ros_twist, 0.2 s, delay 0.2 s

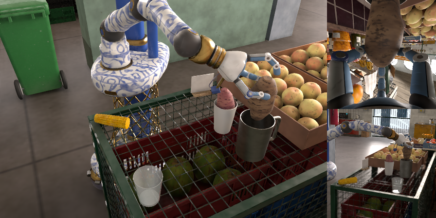R 473 665 270, -9 91 -40, -89 10 44, 65, tips 0 -42 146, 32 27 146, -31 19 141. Camera 1204 578 673, -78 -23 -58, -28 96 -1

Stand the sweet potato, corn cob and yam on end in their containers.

twist: {linear: {x: -0.008, y: -0.002, z: -0.142}, angular: {x: 0.01, y: -0.08, z: 0.01}}
gripper: {position: 0.050}
thumb: {thumb_x: 0.000, thumb_y: 0.000, thumb_z: 0.000}
index: {index_x: 0.000, index_y: 0.000, index_z: 0.000}
middle: {middle_x: 0.000, middle_y: 0.000, middle_z: 0.000}
